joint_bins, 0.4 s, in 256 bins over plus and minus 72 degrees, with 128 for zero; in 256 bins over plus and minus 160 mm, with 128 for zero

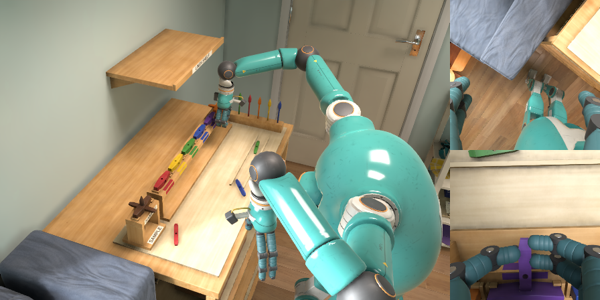R joints 95 97 -88 92 -75 78 116, 460 -485 122, 0 1 -100, 21 98 1, 8, tips 0 -14 129, 12 11 130, -12 12 130. L joints 116 104 -66 131 -56 101 -13, 301 300 292, 0 0 -100, 34 -94 0, 126, tips 0 75 145, 12 -74 147, -12 -74 147. Torso joints 450. Base. Camera 334 991 1063, 6 -81 -59, -99 -11 4

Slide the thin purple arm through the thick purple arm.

128 120 129 114 129 130 122 0 128 128 128 128 128 128 128 128 128 128 128 128 128 128 128 128 255 128 128 128 128 128 128 128 128 128 128 128 128 128
